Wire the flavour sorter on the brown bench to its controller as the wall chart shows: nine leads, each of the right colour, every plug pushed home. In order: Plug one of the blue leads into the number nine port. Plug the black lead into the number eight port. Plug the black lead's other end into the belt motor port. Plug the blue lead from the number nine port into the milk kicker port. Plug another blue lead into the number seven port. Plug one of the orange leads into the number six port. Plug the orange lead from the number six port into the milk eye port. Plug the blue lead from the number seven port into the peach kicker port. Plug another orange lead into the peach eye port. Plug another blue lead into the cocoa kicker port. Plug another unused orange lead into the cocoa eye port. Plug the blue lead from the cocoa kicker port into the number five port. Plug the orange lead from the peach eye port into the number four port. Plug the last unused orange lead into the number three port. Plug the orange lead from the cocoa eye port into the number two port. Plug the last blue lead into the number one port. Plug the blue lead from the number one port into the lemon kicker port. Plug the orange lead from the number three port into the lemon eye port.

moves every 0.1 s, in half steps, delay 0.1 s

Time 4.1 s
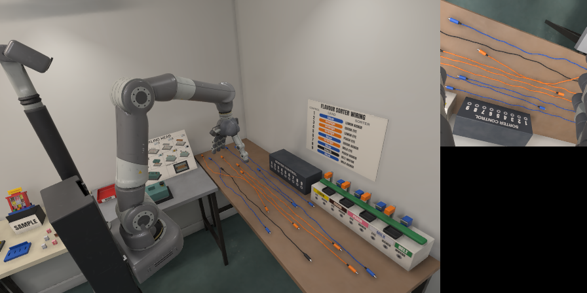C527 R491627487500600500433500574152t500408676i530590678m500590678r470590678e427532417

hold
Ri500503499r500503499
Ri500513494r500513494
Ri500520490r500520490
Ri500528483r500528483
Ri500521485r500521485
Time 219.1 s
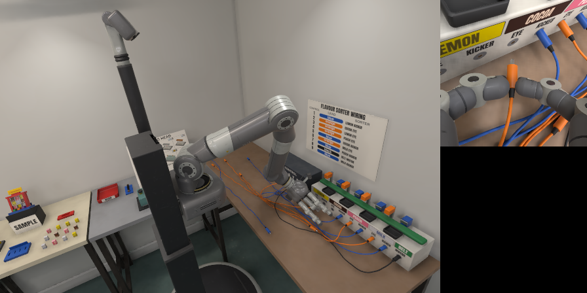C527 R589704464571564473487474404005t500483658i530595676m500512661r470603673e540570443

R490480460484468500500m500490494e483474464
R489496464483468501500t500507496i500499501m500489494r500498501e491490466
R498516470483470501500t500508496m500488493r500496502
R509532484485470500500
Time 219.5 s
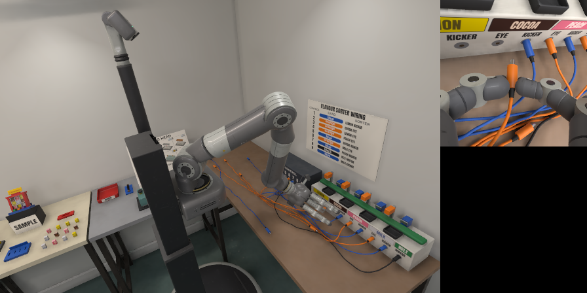C527 R588701456576562483511461409005t500483658i530596676m500512661r470600674e536565435

R518534497485470500500
R518526503489478501500r500498501
R508512502496490501500
Rt500506496m500489494r500498500
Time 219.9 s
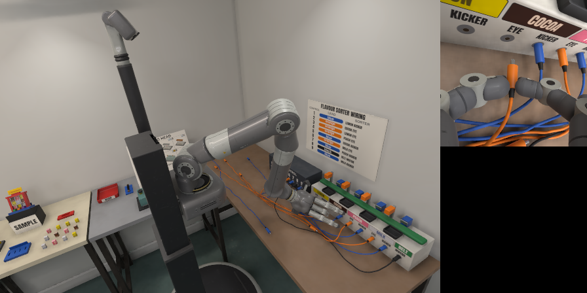C527 R591707456579561491527453416005t500483659i530595676m500512661r470596676e539570433

R498498499500500500500t500506497m500490495
Rt500504498m500494497
Ri500502499r500503499
R502500501i500503498r500504499
R509500507i500504498r500504498
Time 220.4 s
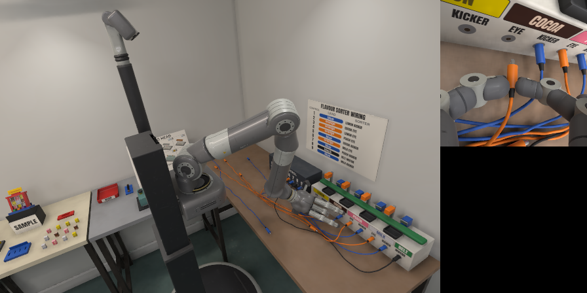C527 R591707456579561491528453416005t500483659i530595676m500512661r470595676e539570433

R517500513
R520500516501498498500
R520500516
R516500511i500501499r500501500
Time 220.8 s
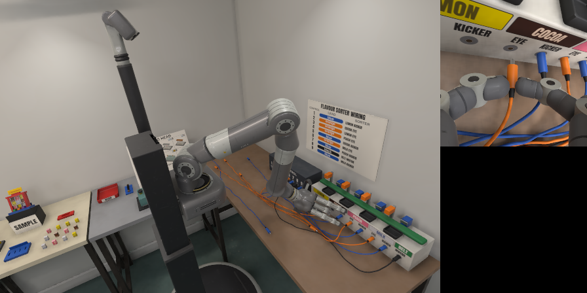C527 R594707458579561492528453416005t500483659i530599674m500512661r470598674e539571434

R509500507
R507500504
R508500502501500498500
R506500500503494488500
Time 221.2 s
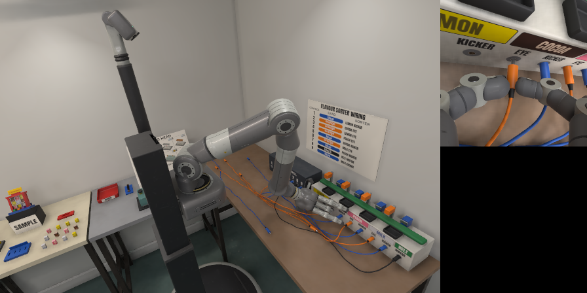C527 R597707460579561492528453416005t500483659i530599674m500512661r470600674e540571436

R503500497505488481500m500493496
R502502494509486476500t500505497i500498501m500492495r500498501
R502502494509486474500i500497502m500491495r500497501
R501502496509484476500t500506496m500490494r500496502
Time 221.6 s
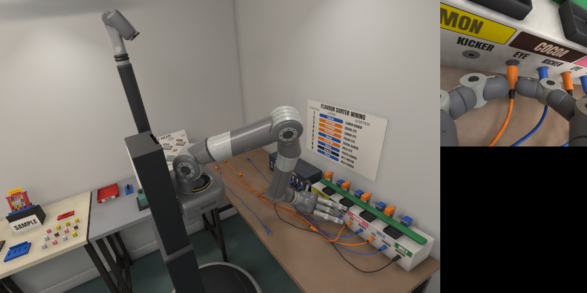C527 R598707459586551500528453416005t500483658i530599674m500512661r470599674e541578430

R501500496508486477500t500507496i500497502m500489494
R502500499504492485500m500488493r500498501
R506500502
hold
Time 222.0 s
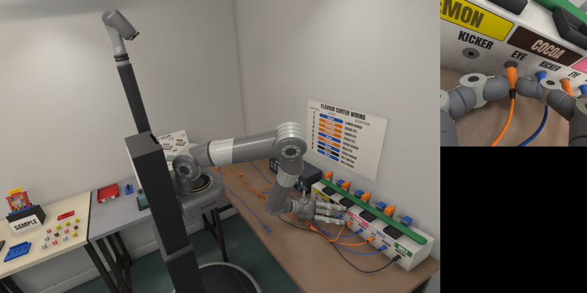C527 R598707459592537511528453417005t500483658i530596676m500512661r470596676e543588422

R508498502i500499500
R508500502
hold
hold
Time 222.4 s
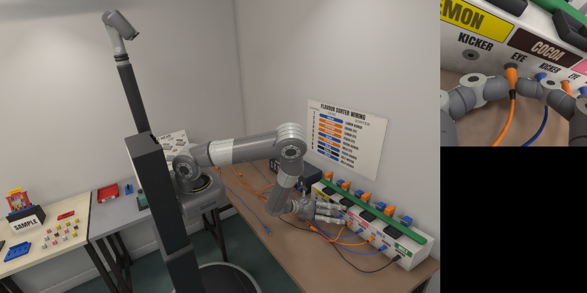C527 R598707459593536511528453417005t500483658i530594676m500512661r470595676e543588422

R504500501m500489494
R502500501t500503499m500495498
Rt500499500m500501500
R501500498t500498500m500502500
R493504494498500506500t500496500m500503500
R487508488496502513500t500496500m500504500
